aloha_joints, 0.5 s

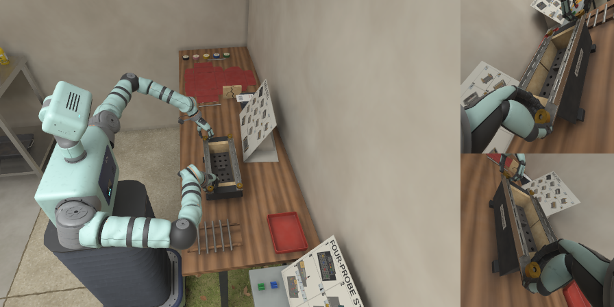R joints 81 29 -84 101 66 -69 84, 444 68 994, 0 -1 -100, 80 60 -1, 27, tips 14 20 104, 20 60 105, 5 60 105. L joints 38 92 -55 102 110 -39 -6, 447 408 994, -2 1 -100, -86 50 2, 27, tips 16 -20 104, 20 -59 105, 6 -59 105. Torso joints 342. Base. Camera 428 -725 2026, 9 69 -72, 99 -13 0
[0.663, 1.600, -0.959, 1.776, 1.926, -0.677, -0.112, 0.33, 0.016, -0.020, 0.104, 0.020, -0.059, 0.105, 0.006, -0.059, 0.105, 1.421, 0.498, -1.471, 1.758, 1.149, -1.211, 1.467, 0.34, 0.014, 0.020, 0.104, 0.020, 0.060, 0.105, 0.005, 0.060, 0.105, 0.342, 0.000, 0.000, 0.000]

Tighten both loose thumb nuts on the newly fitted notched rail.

[0.694, 1.559, -0.972, 2.025, 1.101, -1.131, 1.618, 0.36, 0.014, -0.019, 0.104, 0.020, -0.060, 0.105, 0.006, -0.060, 0.105, 1.383, 0.519, -1.398, 1.494, 1.898, -0.911, -0.136, 0.37, 0.013, 0.019, 0.104, 0.020, 0.061, 0.105, 0.005, 0.060, 0.105, 0.342, 0.000, 0.000, 0.000]
